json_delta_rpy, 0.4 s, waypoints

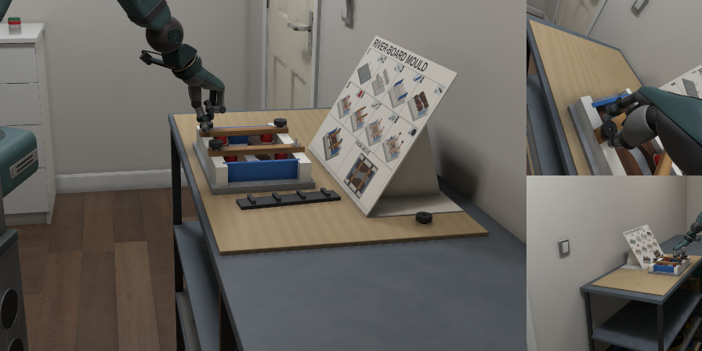R 463 -348 964, 0 0 -100, 74 -67 0, 3, tips 1 33 124, 29 59 125, 7 44 72. Base. Camera -1094 -649 1405, 94 10 -34, 12 -99 2

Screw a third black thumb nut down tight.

{"arm": {"position": {"x": -0.1, "y": -0.1, "z": 0.0}, "grip": 0.00, "thumb": {"thumb_x": 14.4, "thumb_y": 2.5, "thumb_z": -1.7}, "index": {"index_x": -10.0, "index_y": -2.6, "index_z": -2.2}, "middle": {"middle_x": 0.0, "middle_y": 0.0, "middle_z": -0.7}}}
